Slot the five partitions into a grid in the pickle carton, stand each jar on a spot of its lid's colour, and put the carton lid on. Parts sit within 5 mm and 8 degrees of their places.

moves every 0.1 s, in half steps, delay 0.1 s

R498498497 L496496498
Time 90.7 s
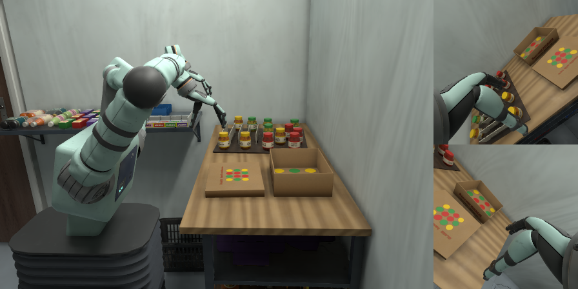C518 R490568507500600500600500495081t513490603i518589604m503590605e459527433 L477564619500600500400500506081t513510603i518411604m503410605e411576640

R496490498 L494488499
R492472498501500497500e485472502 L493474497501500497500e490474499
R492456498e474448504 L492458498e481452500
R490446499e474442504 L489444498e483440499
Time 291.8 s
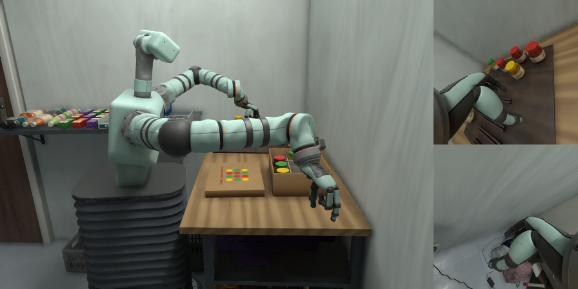C518 R558602428500600500540501408038t512505604i513573605m505537562e473557441 L537605645501600499423500436038t513495605i513427605m505464562e469549687

L487498596500464500500
L487498596500464500500
L486498594501464502500
L485498595503464501500e477492508
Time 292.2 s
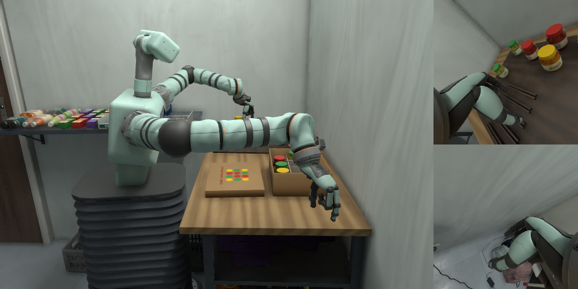C518 R558602428500600500540501408038t512505604i513573605m505537562e473557441 L535605667500600499443499418038t513495605i513427605m505464562e461549692

L485498595502462499500
L486496594502462499500
L486498594500464500500
L487498596500464500500
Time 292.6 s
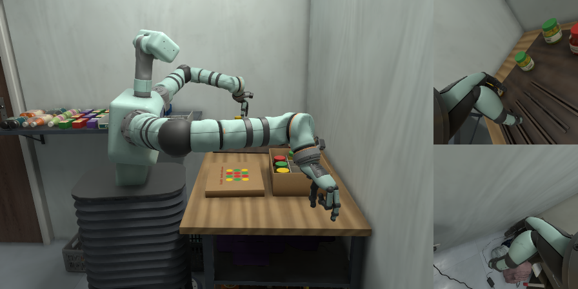C518 R558602428500600500540501408038t512505604i513573605m505537562e473557441 L532605688500600499469499405038t513495605i513427605m505464562e455548693

L487498596502464499500
L486498594503464501500
L486498594503464501500
L487504591502464499500
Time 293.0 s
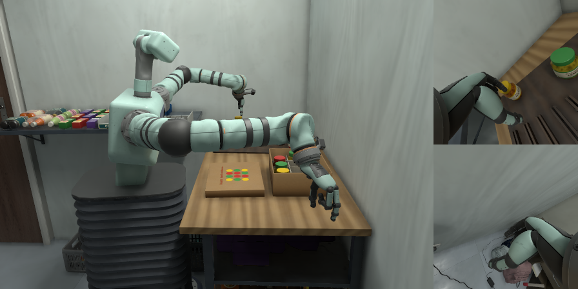C518 R558602429500600500540500408038t512505604i513573605m505537562e473557441 L529605709500600499497499400038t513495605i513427605m505464562e454549694

L488512586502466499500
L491524560502480499500
L495532529
L498522511
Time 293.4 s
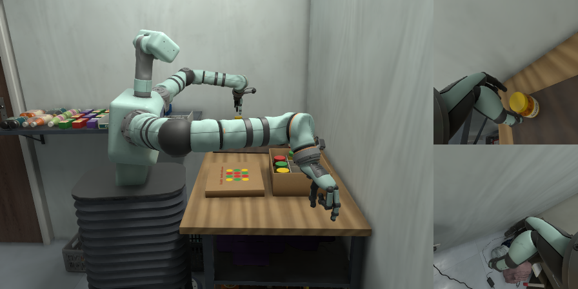C518 R558602429500600500540500408038t512505604i513573605m505537562e473557441 L527608727500600499520499402038t513495605i513427605m505464562e457552694

L498504501500500500500
hold
hold
hold
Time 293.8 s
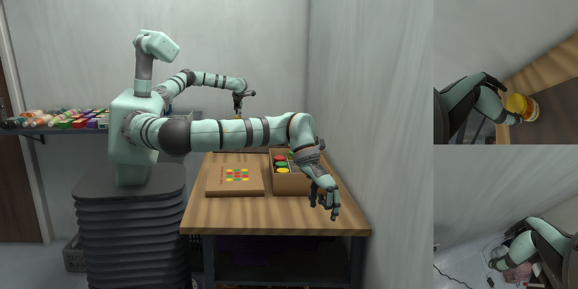C518 R558602429500600500540500408038t512505604i513573605m505537562e473557441 L527611729500600499520499402038t513495605i513427605m505464562e458553694

hold
L499498498
L501500497
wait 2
L497496499
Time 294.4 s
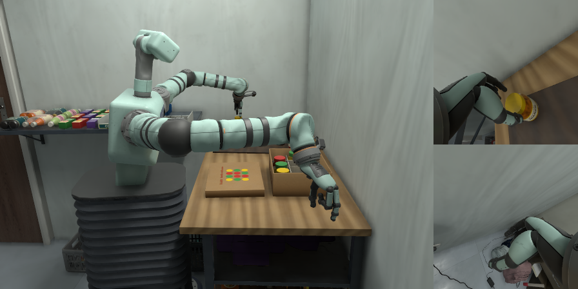C518 R558602429500600500540500408038t512505604i513573605m505537562e473557441 L527612728500600499520499402038t513495605i513427605m505464562e458554694

hold
L496500498t500496500i500505500
L494508499503500501500
L494514502t500496500
L496514500t500496500i500505500
L497510499i500505500
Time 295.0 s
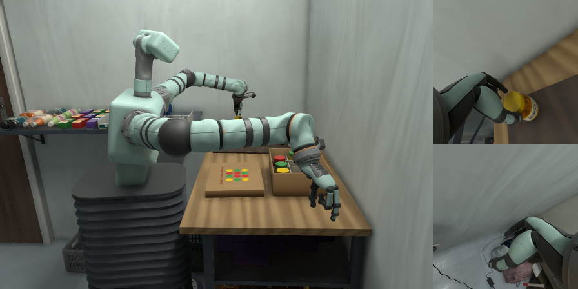C518 R558602429500600500540500408038t512505604i513573605m505537562e473557441 L527614728500600500520500402032t513492605i513431605m505464562e458554694

Lt500496500i500505500
Lt500496500i499500500
Lt500496500i500499500
Lt500495499i501506499
Lt500488498i501514497m500500498
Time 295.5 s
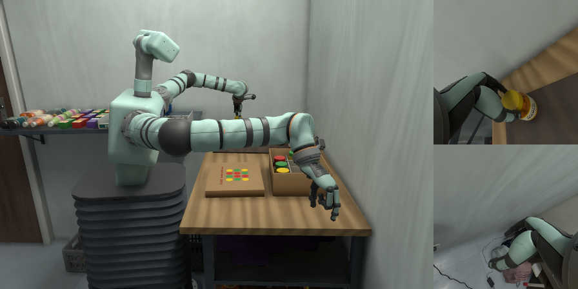C518 R558602429500600500540500408038t512505604i513573605m505537562e473557441 L527616728500600500520500402027t513488605i513434606m505464562e458555694

Lt501482496i502521495m500500497
Lt501482497i502519496
Lt501480496i502520496m500500497
Lm500500497
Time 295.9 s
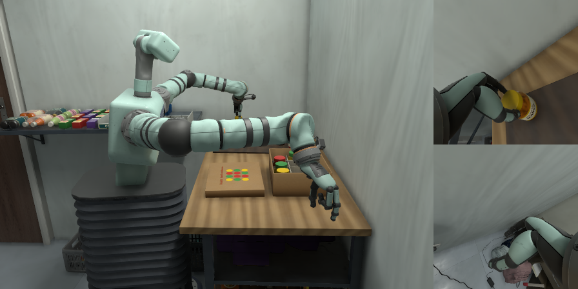C518 R558602429500600500540500408038t512505604i513573605m505537562e473557441 L527616728500600500520500402024t513487604i513436605m505464560e458555694

L497484499i502519496
L497456499m500500497
L496428498
L498408497
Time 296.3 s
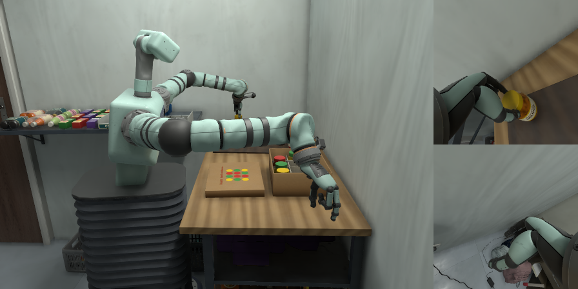C518 R558602429500600500540500408038t512505604i513573605m505537562e473557441 L527612728500600500520500402024t513487604i513437605m505464557e458553694

L500402486t502480496m500500498
L505410463500504500500
L510434437500512500500e506474491
L515468412500518500500m500499499
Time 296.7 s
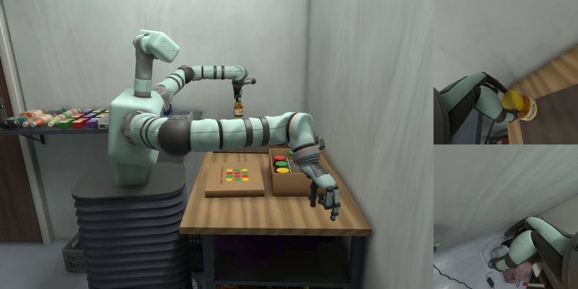C518 R558602429500600500540500408038t512505604i513573605m505537562e473557441 L527592725500600500519500402024t513487604i513437605m505464554e456548693

L517492397500520500500
L518500391500520500500
L518502391498522501500
L518502391498522501500
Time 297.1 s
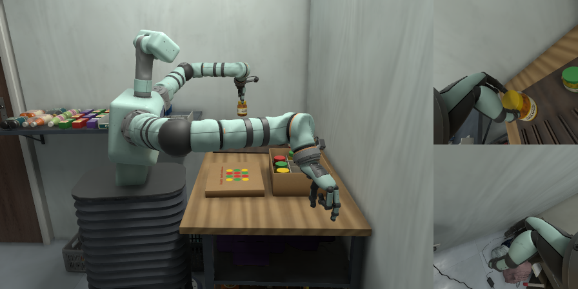C518 R558602429500600500540500408038t512505604i513573605m505537562e473557441 L531589703500600501504501400025t513487604i513437605m505463553e457545692

L518500391498522501500
L518500391498522501500
L518500391497522499500
L518500391499522498500
